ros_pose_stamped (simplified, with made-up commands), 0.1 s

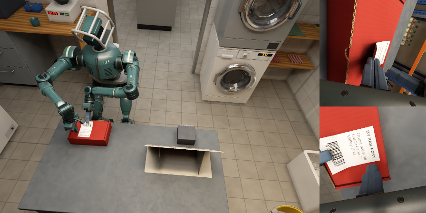R 564 -58 126, -1 1 -100, 100 2 -1, 0. L 475 -16 106, 79 1 -62, 62 1 79, 0. Base. Camera 1214 465 1194, -64 -1 -76, -6 100 4
right_pose: {position: {x: 0.5645, y: -0.0583, z: 0.1260}, orientation: {x: -0.701, y: -0.713, z: 0.001, w: 0.006}}
right_gripper: {position: 0.0000}
left_pose: {position: {x: 0.4753, y: -0.0160, z: 0.1061}, orientation: {x: 0.632, y: 0.639, z: 0.312, w: 0.308}}
left_gripper: {position: 0.0003}
base: {forward: 0.0000, left: 0.0000, turn_left: 0.000}

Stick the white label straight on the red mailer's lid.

right_pose: {position: {x: 0.5637, y: -0.0243, z: 0.1060}, orientation: {x: -0.701, y: -0.713, z: -0.001, w: 0.005}}
left_pose: {position: {x: 0.4737, y: -0.0159, z: 0.1017}, orientation: {x: 0.632, y: 0.639, z: 0.311, w: 0.308}}
left_gripper: {position: 0.0004}
base: {forward: 0.0001, left: -0.0001, turn_left: 0.000}
